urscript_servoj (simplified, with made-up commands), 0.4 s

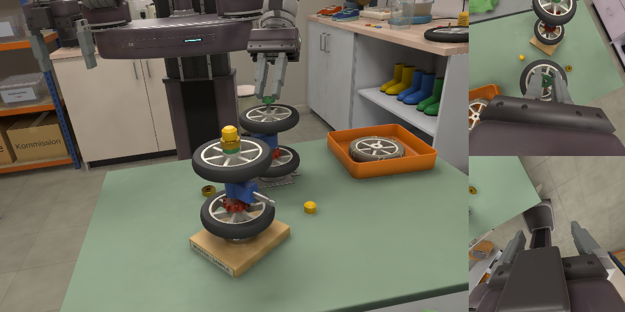R joints -6 3 24 119 0 34 7, 349 -156 261, 0 0 -100, 0 -100 0, 94. L joints 30 -2 57 116 128 34 10, 393 267 193, 63 -15 -76, -23 -97 0, 23. Torso joints 782. Camera 1057 308 394, -88 -16 -45, -13 99 -9
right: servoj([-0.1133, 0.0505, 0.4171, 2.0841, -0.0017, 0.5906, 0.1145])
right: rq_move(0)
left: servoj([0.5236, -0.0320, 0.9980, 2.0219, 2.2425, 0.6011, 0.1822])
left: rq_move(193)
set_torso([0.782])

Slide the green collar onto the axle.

left: servoj([0.5230, 0.0142, 1.0770, 1.9511, 2.3015, 0.6360, 0.1106])
left: rq_move(227)
